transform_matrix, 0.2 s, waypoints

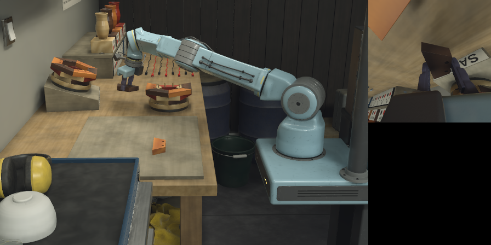R 649 -482 71, 23 -11 -97, 45 89 0, 37. Camera 429 1436 603, 0 -94 -34, -100 0 0
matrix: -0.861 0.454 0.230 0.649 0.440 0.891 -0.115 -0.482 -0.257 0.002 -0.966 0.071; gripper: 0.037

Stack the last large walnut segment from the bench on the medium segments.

matrix: -0.910 0.334 0.244 0.642 0.324 0.942 -0.083 -0.482 -0.258 0.003 -0.966 0.099; gripper: 0.027
